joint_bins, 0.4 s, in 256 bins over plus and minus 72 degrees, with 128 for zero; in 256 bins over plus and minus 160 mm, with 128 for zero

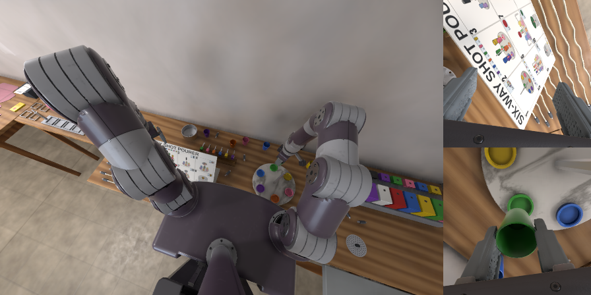R joints 2 43 29 92 0 15 -63, 439 -204 132, 0 0 -100, -87 50 0, 42. L joints 52 1 24 121 -1 33 0, 237 411 332, 0 1 -100, -78 63 1, 94. Torso joints 873. Base. Camera 5 18 911, 47 14 -87, 29 -96 0

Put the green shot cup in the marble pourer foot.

128 130 128 127 128 127 128 88 128 128 128 128 128 128 128 255 128 128 128 128
